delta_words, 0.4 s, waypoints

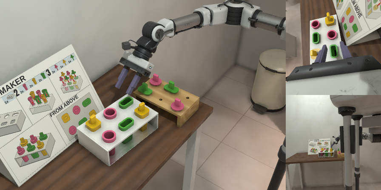R -73 845 1035, -48 70 -53, -75 -1 66, 42. Base. Camera 998, 0 65 76, 100 1 0

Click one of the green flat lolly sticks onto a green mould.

R right 86 down 21 away 102 ccw 2 B500500500
